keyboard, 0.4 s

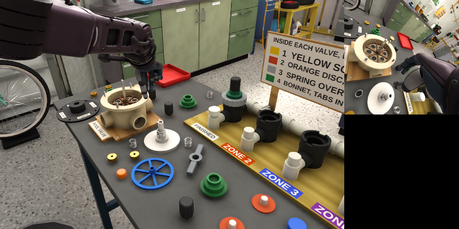R -84 318 635, 1 100 0, 13 0 99, 28, tips 12 19 104, 20 60 105, 5 60 105, -8 34 53, -17 32 48. Base. Camera 471, -2 53 85, 100 5 0

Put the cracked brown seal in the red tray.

> a56 r8 w56 e9 ring 0 0 1
